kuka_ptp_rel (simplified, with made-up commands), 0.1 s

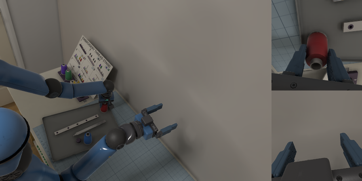R joints 10 8 132 0 -45 0, 614 -309 519, 98 -17 9, -17 -99 0, 94. L joints -10 40 38 -10 -76 79, 654 154 63, 7 16 -98, -92 39 0, 42. Torso joints 771. Base. Camera 111 -554 1198, 52 45 -73, 77 -62 17

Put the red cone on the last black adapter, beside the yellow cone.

L: PTP_REL {A1 -0.01, A2 -0.19, A3 0.66, A4 0.01, A5 -0.47, A6 -0.08}
L: GRIP(37.1)
